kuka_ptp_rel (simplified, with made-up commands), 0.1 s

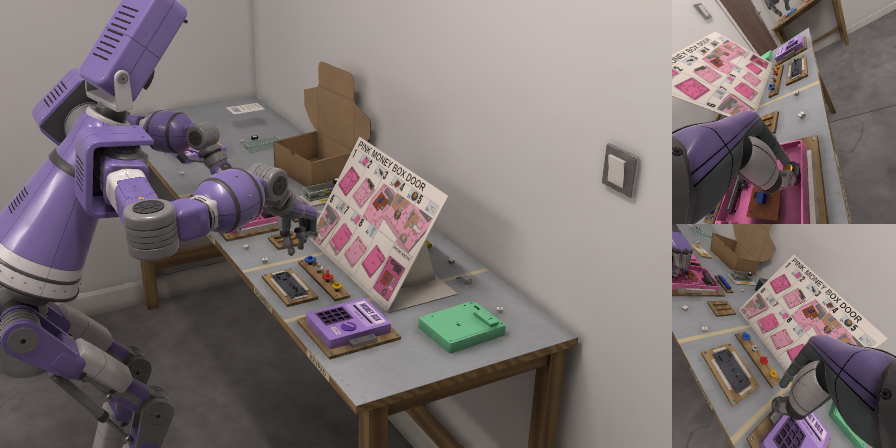R joints 113 101 -81 128 91 -53 2, 403 -343 172, 0 0 -100, 91 42 0, 6, tips 15 31 124, 15 62 125, 7 43 74, -10 40 66. L joints 70 61 -54 123 73 -57 -13, 422 134 45, 0 0 -100, -42 91 0, 3, tips 15 -33 125, 16 -59 126, 7 -44 67, -10 -41 60. Torso joints 374. Base. Camera -335 -2033 1122, 40 81 -44, 90 -44 0

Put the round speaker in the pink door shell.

R: GRIP(6.0)
L: PTP_REL {A1 -0.21, A2 -0.06, A3 -0.10, A4 -0.13, A5 -0.20, A6 0.21, A7 -0.10}
L: GRIP(0.0)
